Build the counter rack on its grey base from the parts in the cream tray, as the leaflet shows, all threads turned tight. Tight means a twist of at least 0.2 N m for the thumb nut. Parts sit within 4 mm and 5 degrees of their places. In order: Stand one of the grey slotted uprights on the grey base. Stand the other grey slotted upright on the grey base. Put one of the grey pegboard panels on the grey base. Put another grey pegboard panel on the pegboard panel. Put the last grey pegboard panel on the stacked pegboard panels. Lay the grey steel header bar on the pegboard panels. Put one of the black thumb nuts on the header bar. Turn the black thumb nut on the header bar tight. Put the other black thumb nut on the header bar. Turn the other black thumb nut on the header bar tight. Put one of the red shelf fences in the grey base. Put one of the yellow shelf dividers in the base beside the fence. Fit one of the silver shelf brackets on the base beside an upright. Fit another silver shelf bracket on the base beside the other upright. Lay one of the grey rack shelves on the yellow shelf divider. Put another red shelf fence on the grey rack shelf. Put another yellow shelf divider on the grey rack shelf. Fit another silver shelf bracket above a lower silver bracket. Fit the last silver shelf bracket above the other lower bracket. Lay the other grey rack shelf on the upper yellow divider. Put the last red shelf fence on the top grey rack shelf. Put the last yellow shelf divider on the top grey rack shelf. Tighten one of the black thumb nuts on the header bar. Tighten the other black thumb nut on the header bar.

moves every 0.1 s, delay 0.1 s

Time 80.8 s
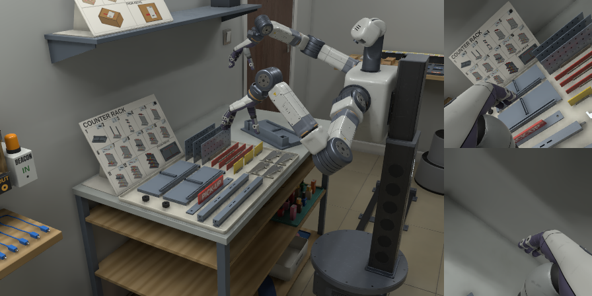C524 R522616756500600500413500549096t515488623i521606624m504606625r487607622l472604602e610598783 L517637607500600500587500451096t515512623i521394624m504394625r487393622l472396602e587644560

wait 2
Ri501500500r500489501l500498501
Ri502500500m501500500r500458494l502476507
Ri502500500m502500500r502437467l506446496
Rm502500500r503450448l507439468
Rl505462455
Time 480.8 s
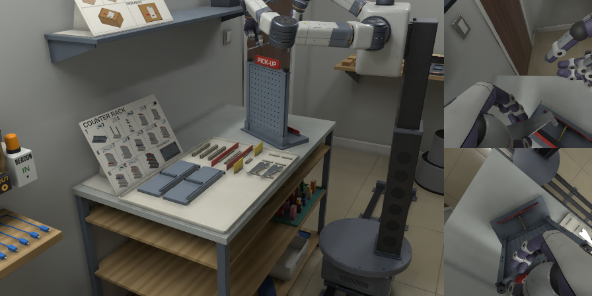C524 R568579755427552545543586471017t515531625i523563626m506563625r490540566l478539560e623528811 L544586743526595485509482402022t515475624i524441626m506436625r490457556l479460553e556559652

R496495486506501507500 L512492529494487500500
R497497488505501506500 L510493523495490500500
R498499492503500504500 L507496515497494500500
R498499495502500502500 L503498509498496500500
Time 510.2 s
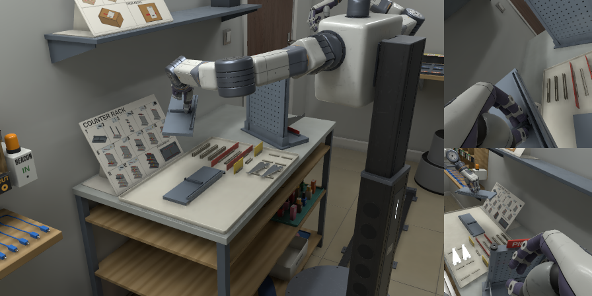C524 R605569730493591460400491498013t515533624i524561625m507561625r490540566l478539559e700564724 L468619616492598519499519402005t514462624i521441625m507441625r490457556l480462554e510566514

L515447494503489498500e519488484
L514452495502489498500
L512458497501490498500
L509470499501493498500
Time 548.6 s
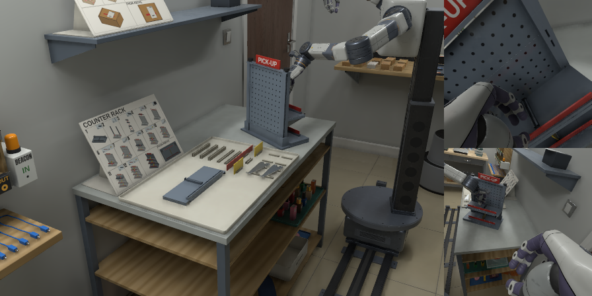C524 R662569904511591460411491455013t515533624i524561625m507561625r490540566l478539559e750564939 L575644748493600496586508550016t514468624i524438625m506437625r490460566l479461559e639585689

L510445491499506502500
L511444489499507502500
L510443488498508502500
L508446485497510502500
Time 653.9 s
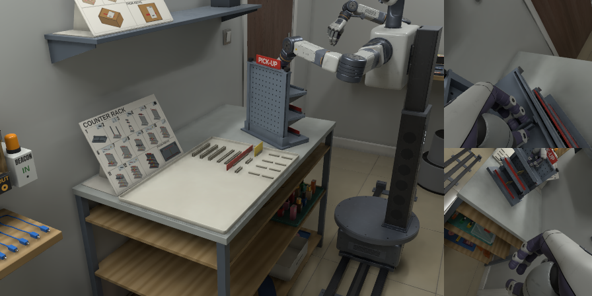C524 R663613887485598512433499426013t515532624i523561625m506561625r490540566l478539559e760592902 L566633744500600500552500414005t516465624i524444625m504445624r490457556l480462554e623596656

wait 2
L500500500t505469486i496517492m501511494l499500500
Lt502486496i498507497m500505498
Lt500501500i501499500m500499500l501500500
Lt500503500i501497500m500497500l501500500
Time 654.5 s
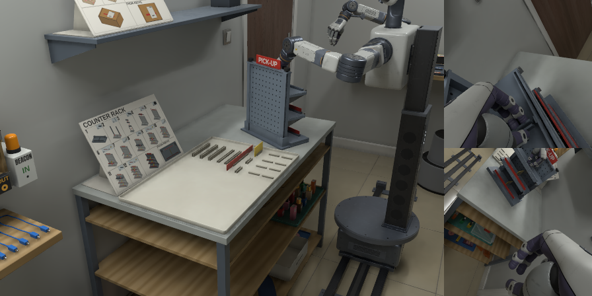C524 R663613887485598512433499426013t515532624i523561625m506561625r490540566l478539559e760592902 L566633744500600500552500414007t515466625i523444625m504444625r490457556l479462554e623596656

Lt501504500i501496500m500496500
Lt500507499i500491499m500491500r500502503l500500502
Li500493500m501493501r500503504l500500503
Lt500502500i500496500m502496501r500502507
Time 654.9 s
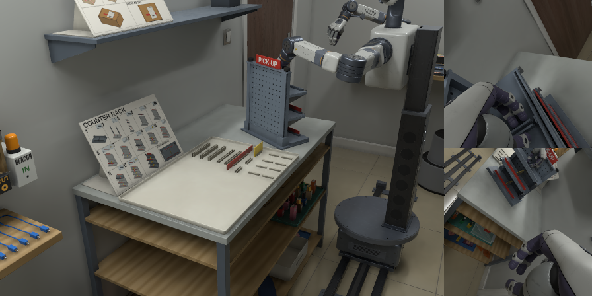C524 R663613887485598512433499426013t515532624i523561625m506561625r490540566l478539559e760592902 L566633744500600500552500414020t515472624i524437625m504437625r490458558l479462555e623596656

hold
Lr500500504l500500501
Lt500499500m501499500
Lr500500502l500499501
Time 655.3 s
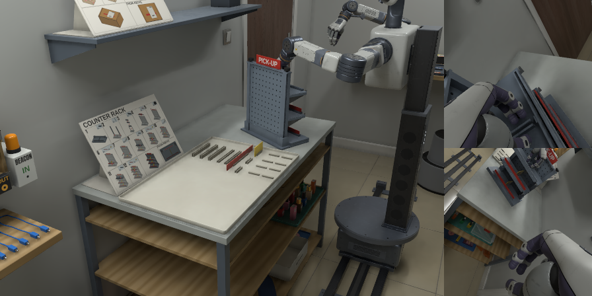C524 R663613887485598512433499426013t515532624i523561625m506561625r490540566l478539559e760592902 L566633744500600500552500414022t515472624i524435625m506435625r490460564l479462558e623596656

hold
Ll500499501
L500499500l500500501
L500495500
L500489500
L500482500
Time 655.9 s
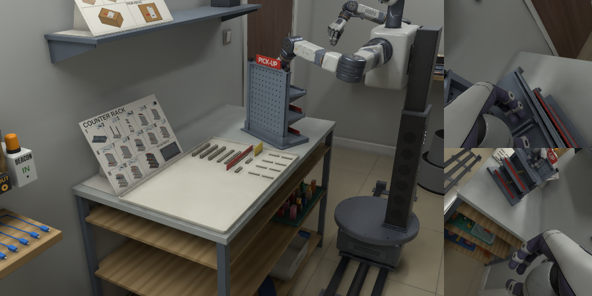C524 R663613887485598512433499426013t515532624i523561625m506561625r490540566l478539559e760592902 L566632744500600500552500414023t515472624i524435625m506434625r490460566l478461559e623596656

L500480500
L500482501
L500489501
L500495500
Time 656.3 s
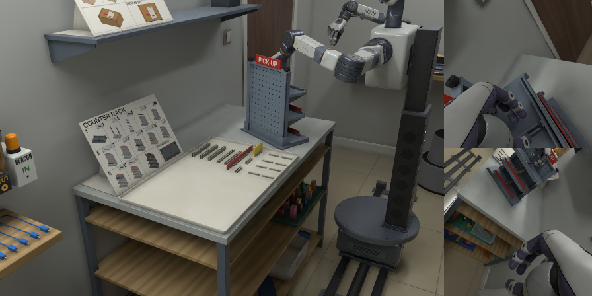C524 R663613887485598512433499426013t515532624i523561625m506561625r490540566l478539559e760592902 L566625744500600500552500414023t515472624i524435625m506434625r490460566l478461559e621596657

hold
hold
L505497498t500496500i500503500m500504500
L511493497t500495500i500505500m500505500
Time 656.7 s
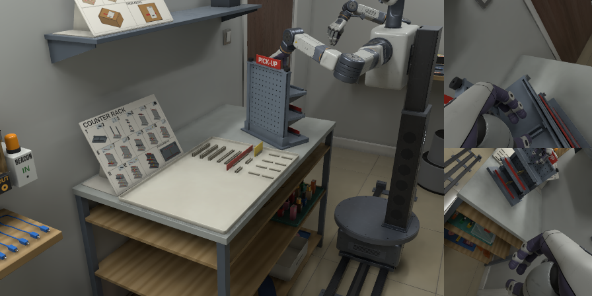C524 R663613887485598512433499426013t515532624i523561625m506561625r490540566l478539559e760592902 L566624744500600500552500414022t515472624i524435625m506435625r490460566l478461559e621596657

L521486493501500501500t500498500i500502500m500502500
L529480489t500492498i499504499m500504498r500500499l501499500
L537474482502499502500t499500500i500501500m500501500r500500501
L541472477502499501500t500492498i499504499m500505499r500500499e538501481
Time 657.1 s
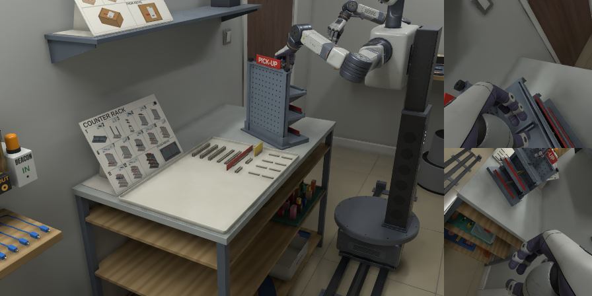C524 R663613887485598512433499426013t515532624i523561625m506561625r490540566l478539559e760592902 L575618741499600501552501415011t515465624i523439625m506440624r490460565l479461559e626595654

L541473470503499501500t501486495i499507498m499507497r500500497l500500497
L538477465502498501500t500502500i500499500m500499500r499500500l500500501
L531482457502497500500t499507502i501497501r500500501
L524487452502497500500r500500502l500500502
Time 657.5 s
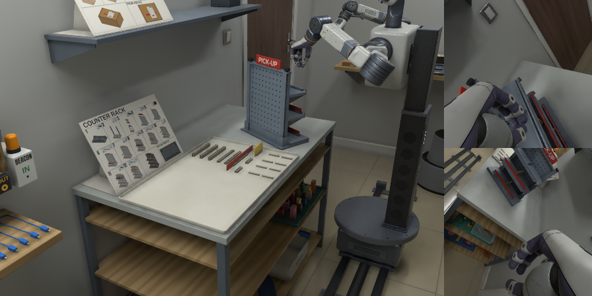C524 R663613887485598512433499426013t515532624i523561625m506561625r490540566l478539559e760592901 L591608729496600504554505416003t515460622i523442624m506443624r490460565l479461559e644595646

L514495448502496500500e551514494
L505502446501495500500t500501501e544514497
L494510446500494499500e535511499
L485516449500493499500e526508500
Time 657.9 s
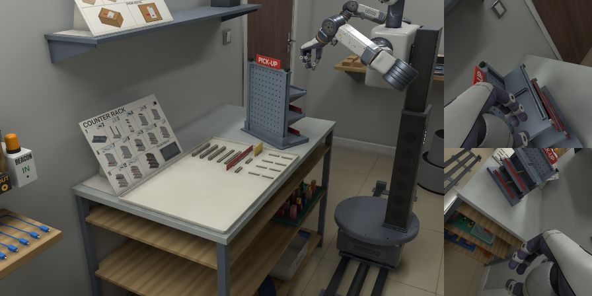C524 R663613887484598512433499426013t515532624i523561625m506561625r490540566l478539559e760591901 L595607709496600507559508420012t515467624i524440625m506440625r490460566l479461560e665600643

L477522453500493499500e513505501
L472526458500493500500e504504501
L467529463499493500500
L464531466499493500500
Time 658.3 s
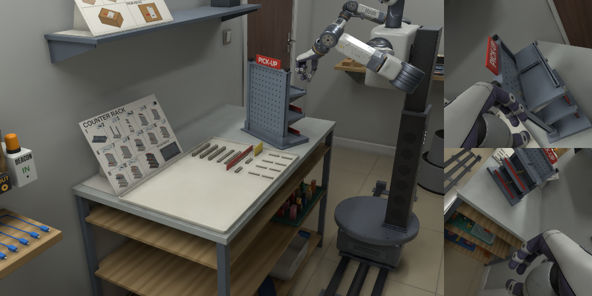C524 R663613887485598512433499426013t515532624i523561625m506561625r490540566l478539559e760592902 L584617689496600507567507426012t515466625i524440625m506440625r490460566l479461560e671603643

L462532471498494499500
L460533474498494499500
L458534479498494500500
L456535481499493500500
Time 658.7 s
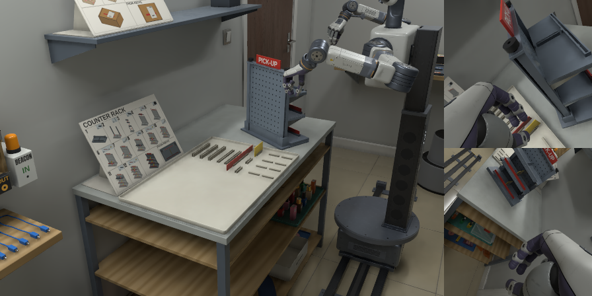C524 R663613887484598512433499426013t515532624i523561625m506561625r490540566l478539559e760592902 L571628679497600505573505431012t515466625i524440625m506440625r490460566l479461560e666602643

L456536484499494500500
L455536487498494500500
L455535490498494500500
L454535492498494500500
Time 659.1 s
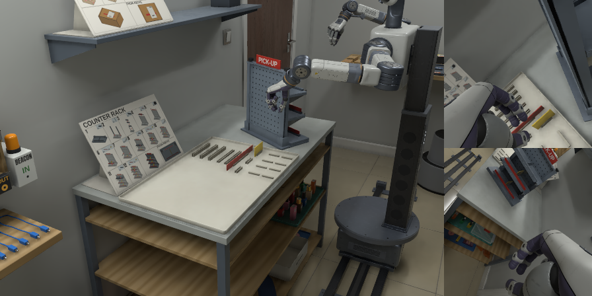C524 R663613887485598512433499426013t515532624i523561625m506561625r490540566l478539559e760592902 L554643673498600503578504438012t515466625i524440625m506440625r490460566l479461560e654601644

L453536493499494500500
L453536495499494500500
L453536497499494500500
L454535500498495500500
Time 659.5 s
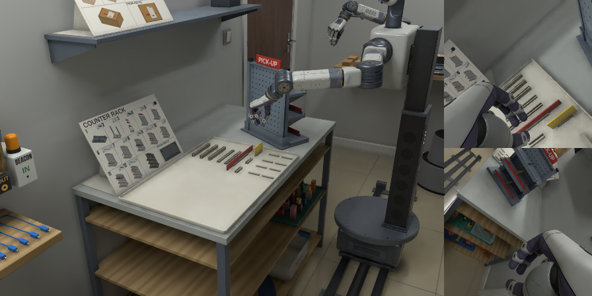C524 R663613887485598512433499426013t515532624i523561625m506561625r490540566l478539559e760592902 L536657669499600502583502444012t515466625i524440625m506440625r490460566l479461560e638600648

L457532501498495499500
L462528501499495500500
L472520501
L483513501499498501500
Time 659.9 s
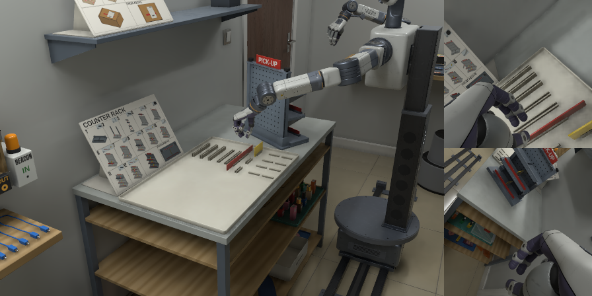C524 R663613887485598512433499426013t515532624i523561625m506561625r490540566l478539559e760592902 L519670669500600500586500450012t515466625i524440625m506440625r490460566l479461560e617600659

L492506501
L497502501
hold
hold
hold
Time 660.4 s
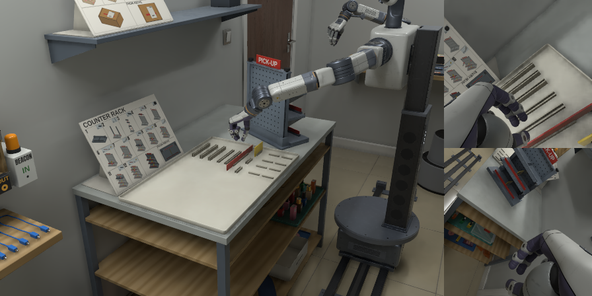C524 R663613887485598512433499426013t515532624i523561625m506561625r490540566l478539559e760592902 L517671669499600499587500450012t515466625i524440625m506440625r490460566l479461560e615600661

R500501500 L500501500
R500505500e500506500 L500505500e499504501
R500514500e500514500 L500513500e499512501
R500522500e501520500 L500521500e499519501
R500525500e501522499 L500526500e498522501
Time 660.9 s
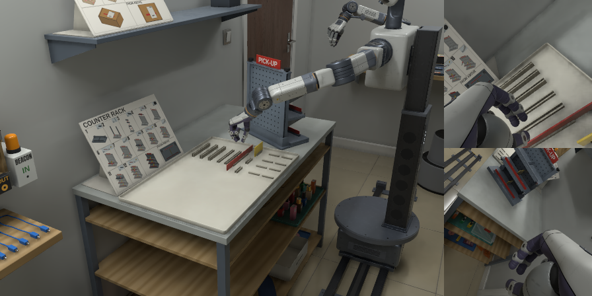C524 R663615887485598512433499426013t515532624i523561625m506561625r490540566l478539559e760594902 L517673669499600499587500450012t515466625i524440625m506440625r490460566l479461560e615602661

R500523500e501521500 L500524500e499521501
R500517500e499520500 L500517500e500520500
R500508500e498513501 L500508500e501513499
hold
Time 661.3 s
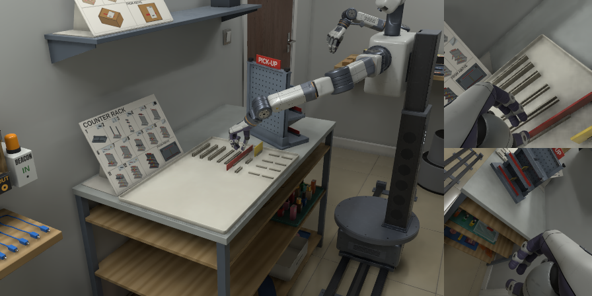C524 R663624887485598512433499426013t515532624i523561625m506561625r490540566l478539559e761602901 L517683669500600499587500450012t515466625i524440625m506440625r490460566l479461560e614610661

hold
hold
hold
hold
hold
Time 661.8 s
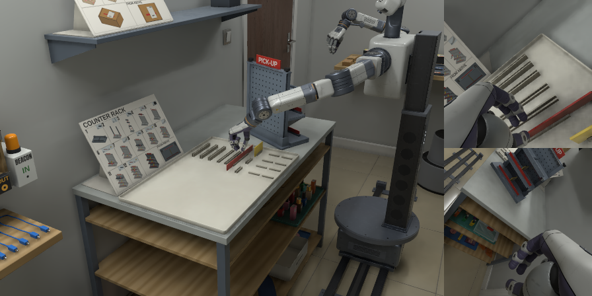C524 R663625887485598512433499426013t515532624i523561625m506561625r490540566l478539559e760604902 L517683669499600499587500450012t515466625i524440625m506440625r490460566l479461560e615611661

hold
hold
L500501500
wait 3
L501505500
L501510500
L501515500
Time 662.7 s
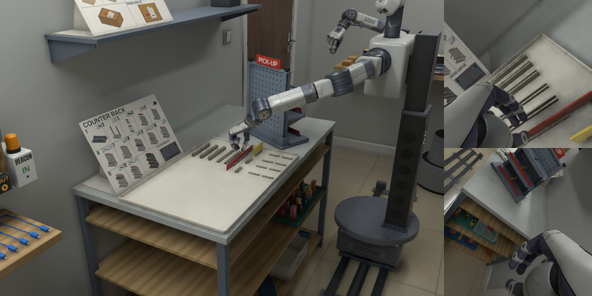C524 R663625887485598512433499426013t515532624i523561625m506561625r490540566l478539559e760604902 L517684669499600499587500450012t515466625i524440625m506440625r490460566l479461560e615611661

L500517500501499501500
L500515499
L500510499
L500504500
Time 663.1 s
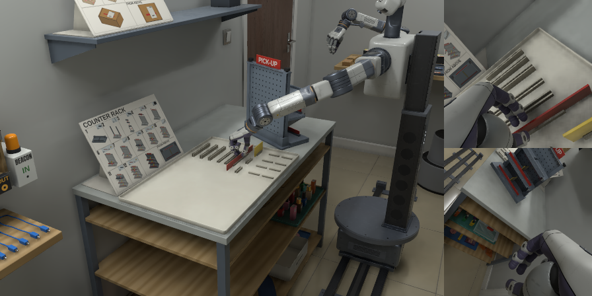C524 R663625887485598512433499426013t515532624i523561625m506561625r490540566l478539559e760604902 L518690669499600500587501451012t515466625i524440625m506440625r490460566l479461560e613612663

hold
hold
hold
Lt500494500i500504501m500504501
hold
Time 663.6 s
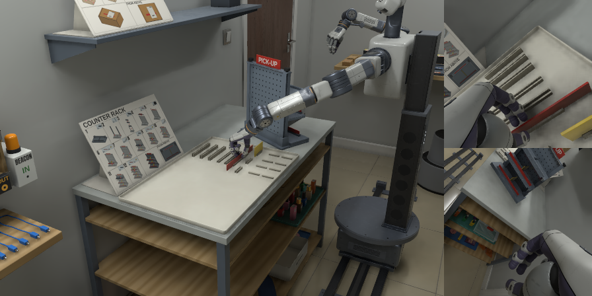C524 R663625887485598512433499426013t515532624i523561625m506561625r490540566l478539559e760604902 L518691669499600500587501451012t515466625i524440625m506440625r490460566l479461560e613613663

Lt500494500i500506500m500505500
Lt500494499i500507499m500506499
Lm500506500
Lt501493498i499503499m500502499
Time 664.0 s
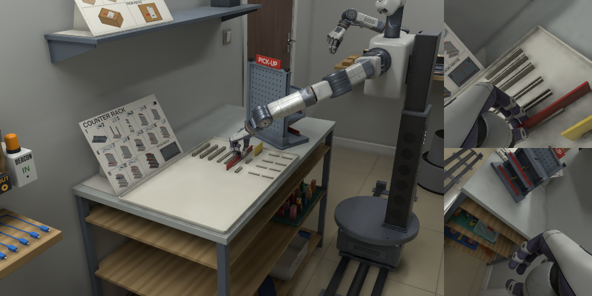C524 R663625887485598512433499426013t515532624i523561625m506561625r490540566l478539559e760604902 L518691669499600500587501451001t515461625i524445626m506445626r490460566l479461560e613613663

Lt502485495i498505498m499504497r500500498l500500498
Lt503478491i497508496m499507495r500500497
Li498510496m499509495r500500497l501500497
Lt503479491i498511495r500500497
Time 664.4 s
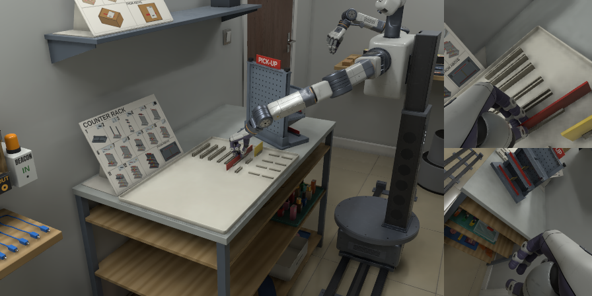C524 R663625887485598512433499426013t515532624i523561625m506561625r490540566l478539559e760604902 L517691669499600500587501451000t515459624i523446626m506445625r490460564l478461558e613613663

L500499500m499510495r500500497l501499498
L500496500t502480492r500500497l501500498
L500492500i497511496r500500497l500500498
L500487500
